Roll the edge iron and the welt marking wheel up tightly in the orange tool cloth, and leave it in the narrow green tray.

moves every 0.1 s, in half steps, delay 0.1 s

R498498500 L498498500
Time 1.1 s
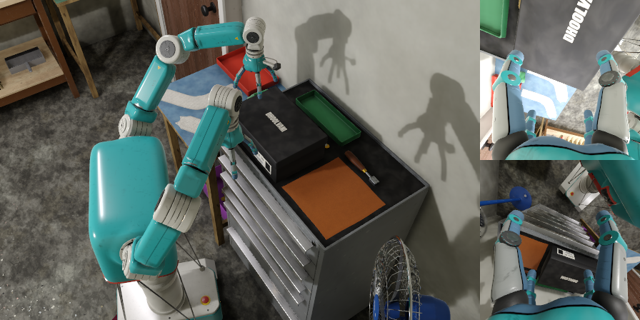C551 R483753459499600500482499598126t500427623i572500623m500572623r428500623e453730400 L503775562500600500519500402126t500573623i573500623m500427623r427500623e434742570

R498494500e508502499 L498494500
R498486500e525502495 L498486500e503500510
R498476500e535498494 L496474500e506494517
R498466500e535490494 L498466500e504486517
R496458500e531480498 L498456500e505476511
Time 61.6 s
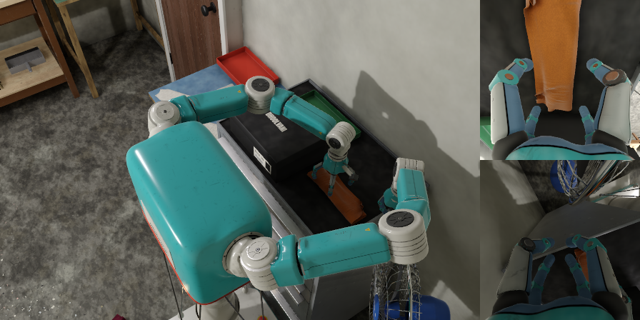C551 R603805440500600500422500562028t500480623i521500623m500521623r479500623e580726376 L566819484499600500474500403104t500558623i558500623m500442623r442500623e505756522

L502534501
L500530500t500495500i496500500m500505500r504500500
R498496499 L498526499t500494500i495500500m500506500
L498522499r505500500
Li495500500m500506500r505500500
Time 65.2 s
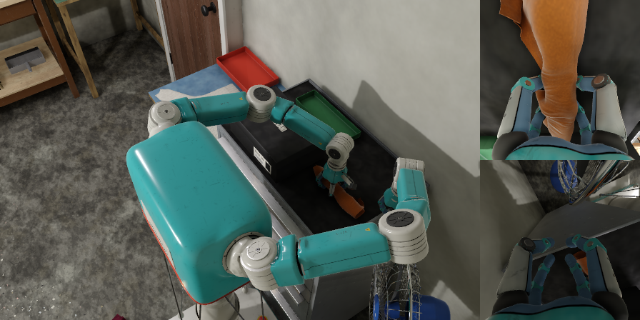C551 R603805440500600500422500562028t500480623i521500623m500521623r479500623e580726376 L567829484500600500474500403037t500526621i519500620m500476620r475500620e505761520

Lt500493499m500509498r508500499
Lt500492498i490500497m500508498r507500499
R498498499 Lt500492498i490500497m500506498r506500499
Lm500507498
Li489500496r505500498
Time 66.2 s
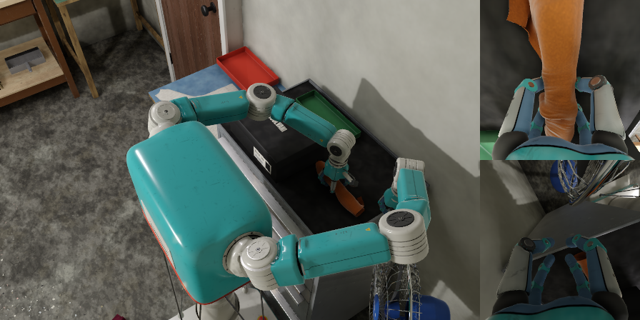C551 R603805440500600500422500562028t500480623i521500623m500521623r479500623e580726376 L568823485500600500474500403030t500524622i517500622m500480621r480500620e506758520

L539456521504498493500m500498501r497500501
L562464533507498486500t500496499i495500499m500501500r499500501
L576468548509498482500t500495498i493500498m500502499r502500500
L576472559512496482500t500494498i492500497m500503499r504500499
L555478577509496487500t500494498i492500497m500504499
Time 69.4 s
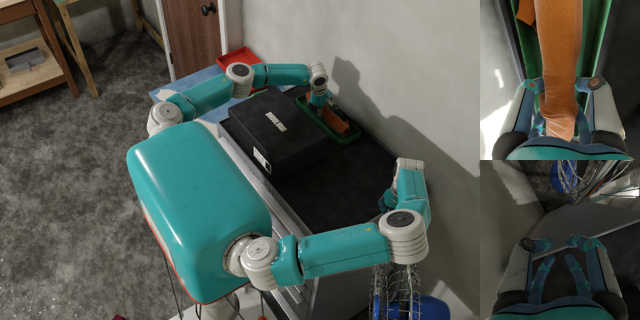C551 R603805440500600500422500562028t500480623i521500623m500521623r479500623e580726376 L570824573520597513479517404030t500524623i517500622m500480621r478500621e490759544

L505508503
L500500500
hold
hold
L498496499t500496499i495500498m500501500r501500500
Lt500506501i508500501m500491502r492500502
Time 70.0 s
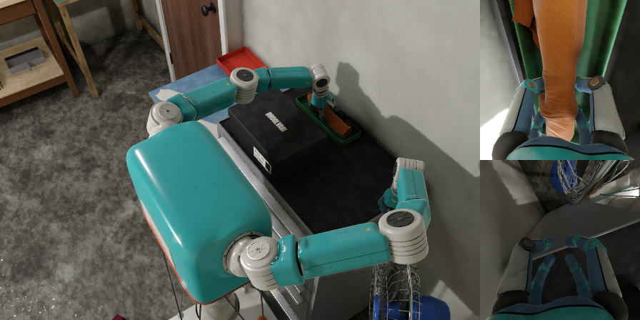C551 R603805440500600500422500562028t500480623i521500623m500521623r479500623e580726376 L571826573520597513479517404030t500524623i517500622m500480621r478500621e492760542

Lt500516501i522500501m500480502r482500502
Lt500519500i526500500m500477501r479500501
Lt500519500i524500500m500479500r481500500
Lt500515499i514500499r485500499
Lt500510499i505500500m500495500r488500499
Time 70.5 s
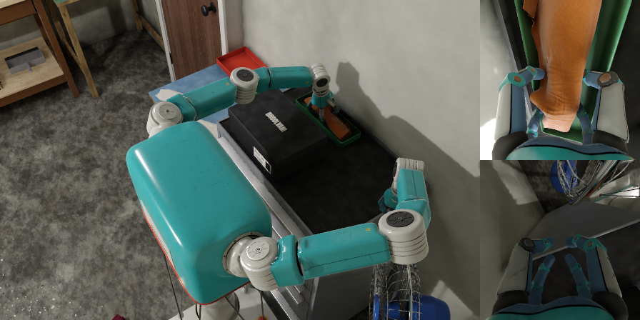C551 R603805440500600500422500562028t500480623i521500623m500521623r479500623e580726376 L571825573521597513479517404077t500546623i545500623m500455623r456500623e492760542

Lm500501500
Lt500502500i498500500r498500500
Lt500497501m500502500r503500501
L497500501t500496501r504500501
Lr504500501
L500498500r503500500
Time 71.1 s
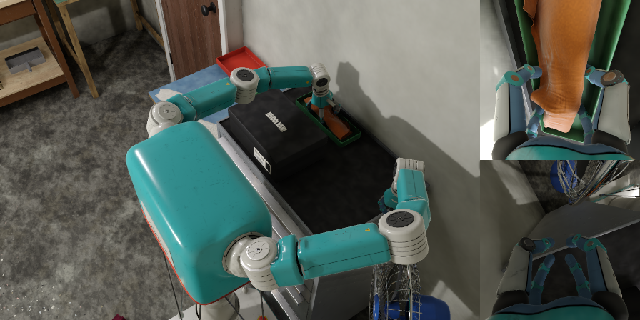C551 R603805440500600500422500562028t500480623i521500623m500521623r479500623e580726376 L571825573520597513479517404077t500547623i543500623m500457623r455500623e493760542

Lt500498500i499500500r503500500
Lt500498500m500501500
hold
Lt500498500i498500500m500502500
L497496501r501500500
L497486501
L498472499t500499500r502500500
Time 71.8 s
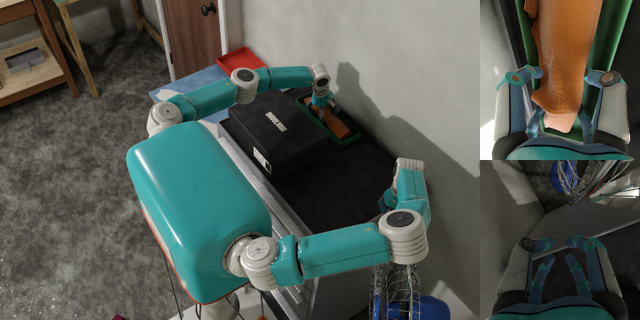C551 R603805440500600500422500562028t500480623i521500623m500521623r479500623e580726376 L571825573520597513479517404072t500544623i542500623m500458623r458500623e492760542

L498458499t500499500m500501500
L499452497
L499448494t500499500i499500500
L495448490498500503500
L494440480496500507500t500501500i502500500m500497500r497500500
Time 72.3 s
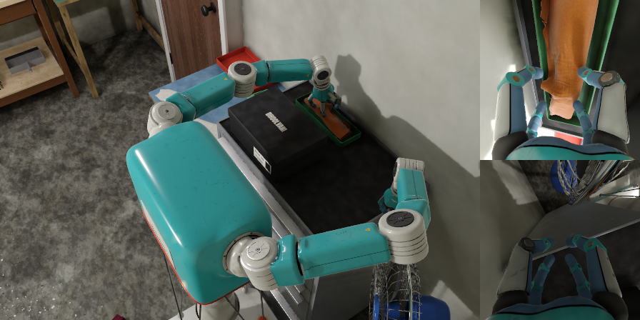C551 R603805440500600500422500562028t500480623i521500623m500521623r479500623e580726376 L571814572520597513479517404070t500543623i541500623m500459623r460500623e491753545

L493432467493500510500i503500500
L491432463493500510500
L491446470495500508500r498500500
L493466481497500505500
hold
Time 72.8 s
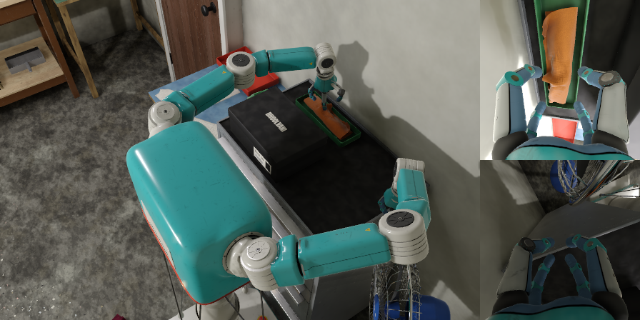C551 R603805440500600500422500562028t500480623i521500623m500521623r479500623e580726376 L569799565513599508478511403074t500544623i543500623m500456623r457500623e491745544

hold
L498498499
hold
hold
hold
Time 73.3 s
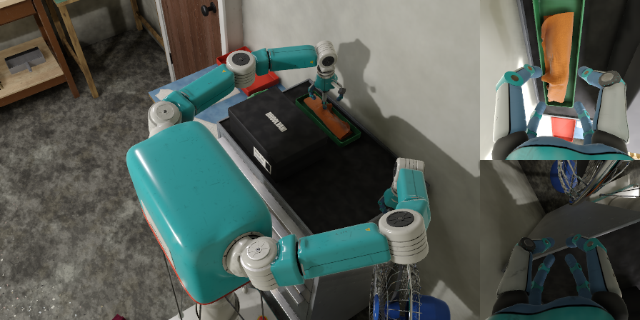C551 R603805440500600500422500562028t500480623i521500623m500521623r479500623e580726376 L569798564512599508478510403074t500544623i544500623m500456623r457500623e491745544

hold
hold
hold
hold
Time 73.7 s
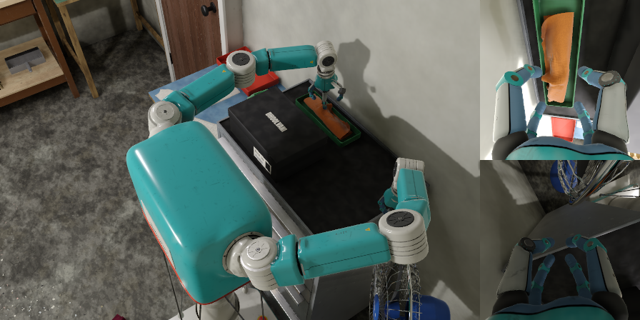C551 R603805440500600500422500562028t500480623i521500623m500521623r479500623e580726376 L569798564512599508478510403074t500544623i544500623m500456623r457500623e491745544

hold
hold
hold
L498496499
done
